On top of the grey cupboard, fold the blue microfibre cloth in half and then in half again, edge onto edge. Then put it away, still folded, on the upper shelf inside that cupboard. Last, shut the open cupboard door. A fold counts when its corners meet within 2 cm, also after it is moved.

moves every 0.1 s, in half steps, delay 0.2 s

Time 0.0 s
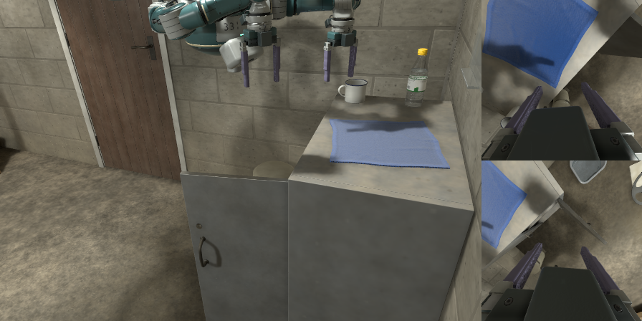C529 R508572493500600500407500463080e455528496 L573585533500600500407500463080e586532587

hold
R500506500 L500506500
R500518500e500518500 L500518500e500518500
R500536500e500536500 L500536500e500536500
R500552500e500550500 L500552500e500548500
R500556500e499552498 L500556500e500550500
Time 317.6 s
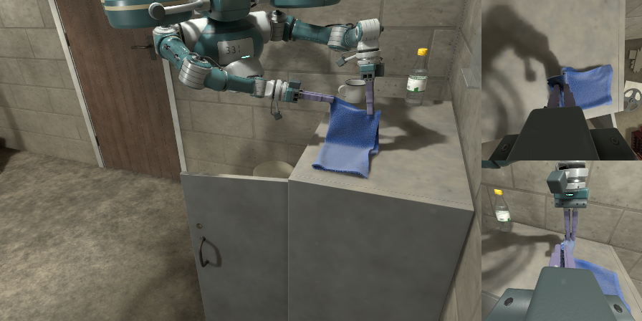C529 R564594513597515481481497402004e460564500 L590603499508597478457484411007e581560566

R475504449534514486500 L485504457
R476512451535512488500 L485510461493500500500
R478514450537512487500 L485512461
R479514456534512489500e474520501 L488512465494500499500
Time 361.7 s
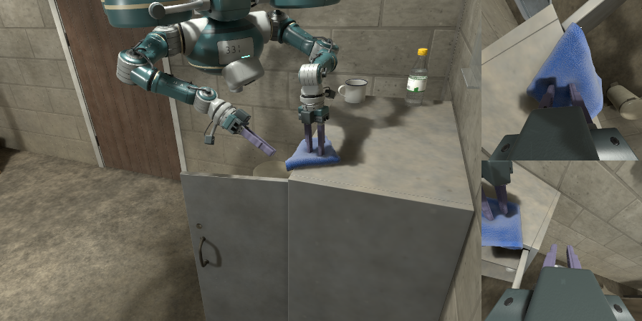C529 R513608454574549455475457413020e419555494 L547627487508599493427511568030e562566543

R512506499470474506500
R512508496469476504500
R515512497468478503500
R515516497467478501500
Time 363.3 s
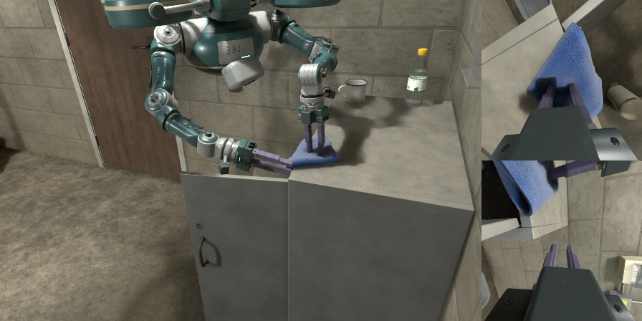C529 R525619452594521473516403480020e432588507 L547627487508599493427511568030e561566543

hold
hold
R500500500498500501500
hold
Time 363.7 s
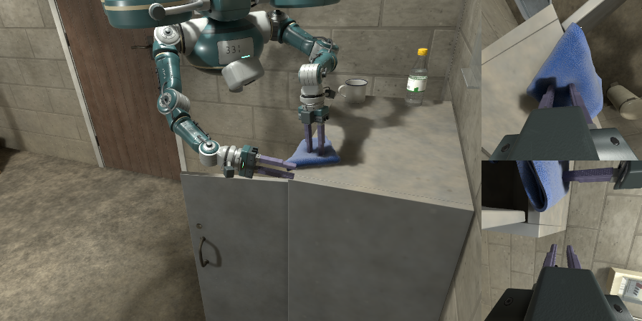C529 R527621452596517477517401496020e440589507 L547627487508599493427511568030e562566543

hold
R498500501507502500500
R497498499514502500500
R494496499525502497500
R492494498532504497500
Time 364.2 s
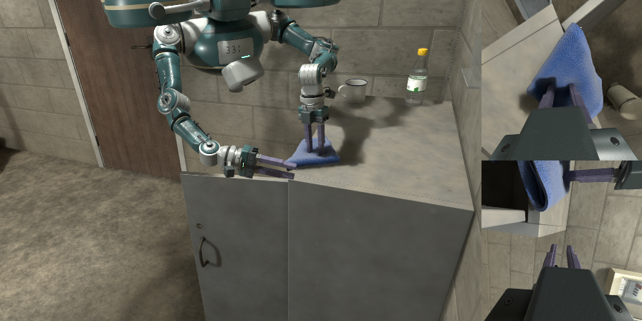C529 R527621452596518477517402495020e440589507 L547627487508599493427511568030e562566543

R491494501537504497500
R491492501539504497500
R490492500539504497500
R490492500539504497500
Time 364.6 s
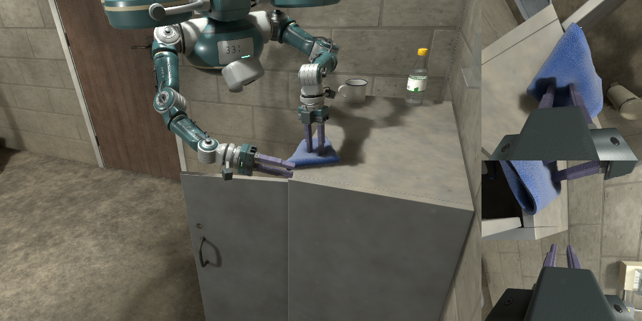C529 R526620451595521479515404476020e437587506 L547627487508599493427510568030e562566543

R490492500539504497500
R493494500539504497500
R492492498539506497500
R491494501539506497500
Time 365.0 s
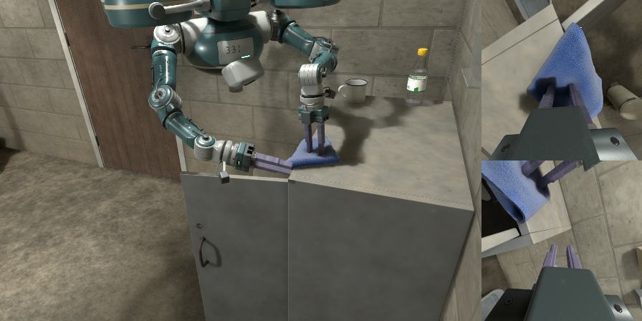C529 R524619451595524482512414451020e435585504 L547627487508599493427511568030e562566543

R490492500538504498500
R491494501537504497500
R493494500529502497500
R496496501520502498500
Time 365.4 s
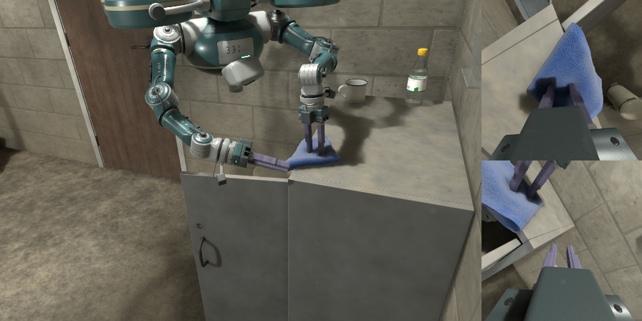C529 R522617451595527485509429430020e433582502 L547627487508599493427510568030e562566543

R498496501512500499500
hold
hold
hold
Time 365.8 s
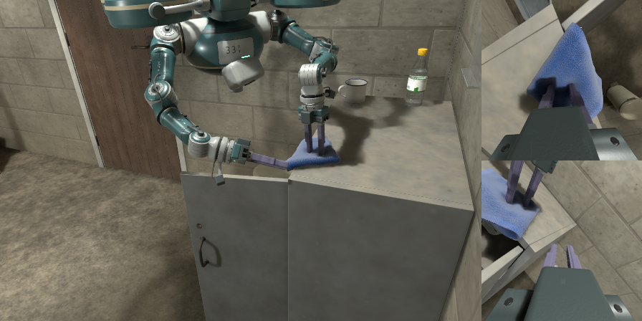C529 R521616451595527488507441420020e434580501 L547627487508599493427511568030e562566543

hold
hold
hold
R499502503
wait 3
L500504500508498509500
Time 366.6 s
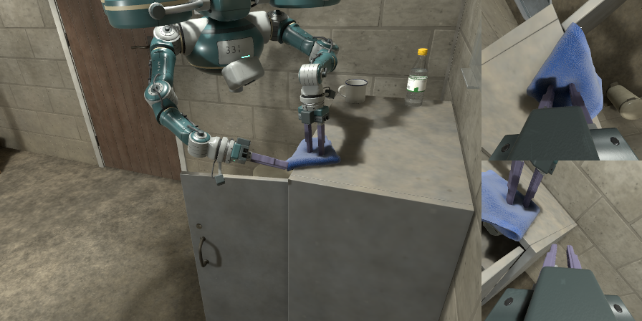C529 R521616452595527488507441420020e433580501 L547627487508599493427510568030e562566543

R500500500 L500504500517498517500
L498502501520498522500
L495502503518498519500
L488502508511496512500
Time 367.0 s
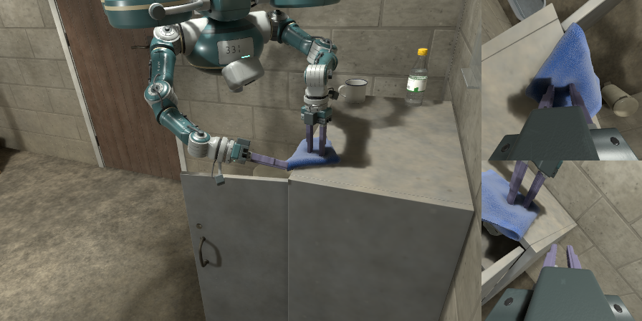C529 R521616451595527488507441420020e433580501 L547627487501600500426501567030e560566542

L483502514506494505500
L481504518501494502500
L481504518500494500500
L481502518500494500500
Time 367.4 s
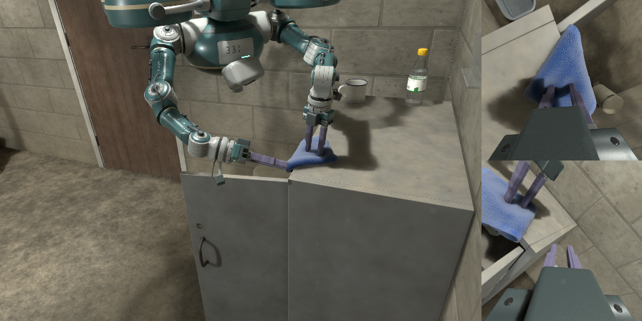C529 R521616451595527488507441420020e433580501 L545627488493600506424491565030e556565539

L483502517501494502500
hold
L495504506
hold
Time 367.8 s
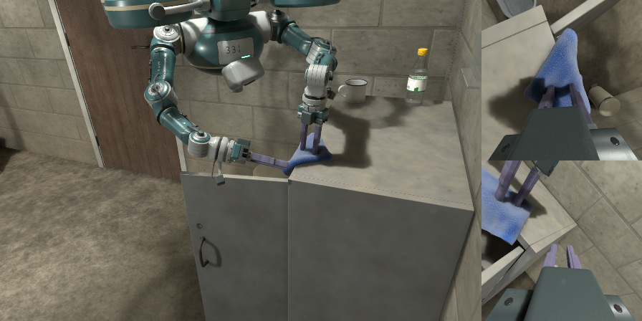C529 R521616451595527488507441420020e433580501 L542627491493600505422491562030e559567541

hold
hold
hold
L506502498502500499500
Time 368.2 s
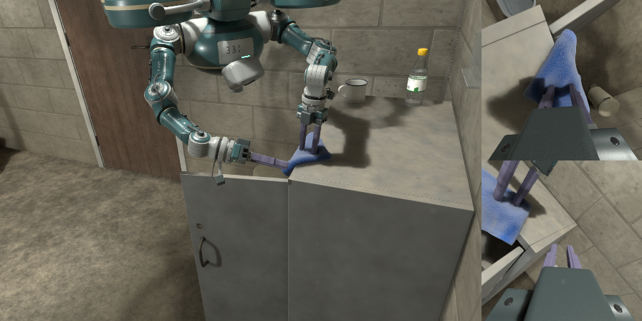C529 R521616451595527488507441420020e433580501 L542627491493600505422491562030e559567542

L514502495501500497500
L522502492498500497500
L528502491497500495500
L529502490495498493500
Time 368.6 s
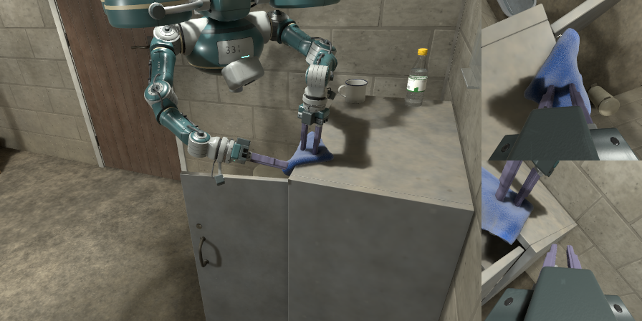C529 R521616452595528488507441420020e433580501 L543627490494600505422492562030e559567541

L531502488
L533502487497500495500
L537502487495500493500
L537502487495500493500
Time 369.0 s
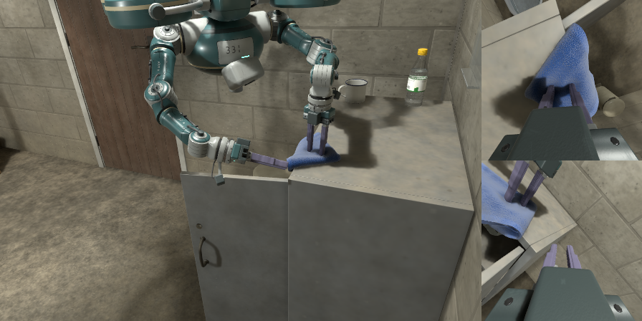C529 R521616452595528488507441420020e433580501 L548627488497600503421495562030e559566541

L538502488495500493500
L537502487495500493500
L539502485495500493500
L535502488497500495500
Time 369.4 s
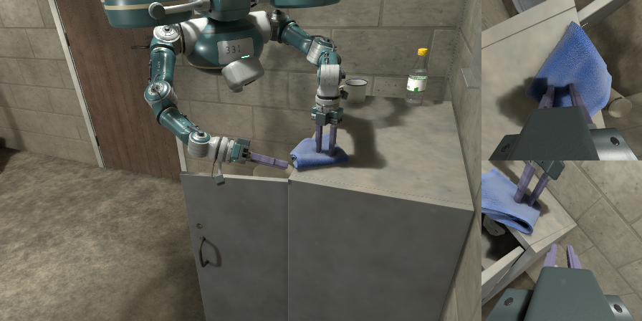C529 R521616451595527488507441420020e433580501 L555627486500600500421500562030e559565541

L530502491497500495500
L520502494
hold
hold
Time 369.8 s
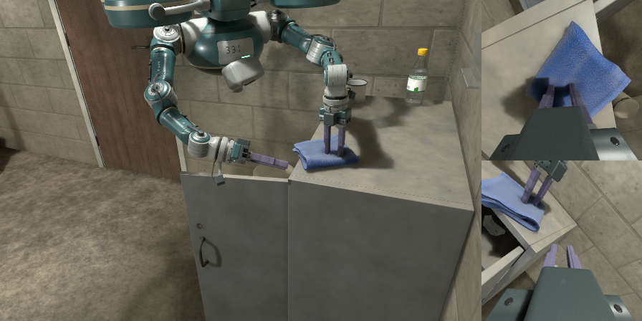C529 R521616451595527488507441420020e433580501 L560627483503600498421504562030e559564540

hold
L501486502
L499472503500500500504
L491466508501500502500
L481470515502500503510
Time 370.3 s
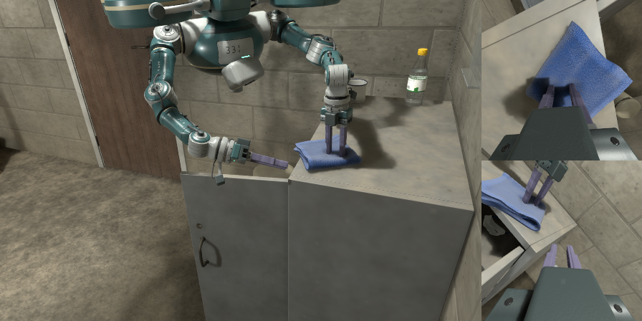C529 R521616452595528488507441420020e433580501 L561627483504600498421504562030e559563540

L472478522503500505500
L468486527503494505511
L476494519502456503500
L490500510501414502511e504500502
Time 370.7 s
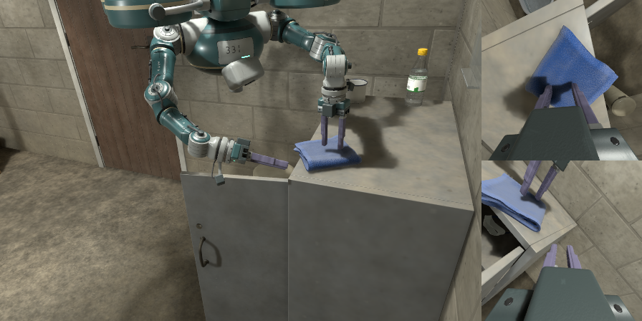C529 R521616452595527488507441420020e433580501 L558621486502600498421503562040e562562542

L498500501501386502500
L500500500501378502511
L498500501501378502500
L500500500500378500500
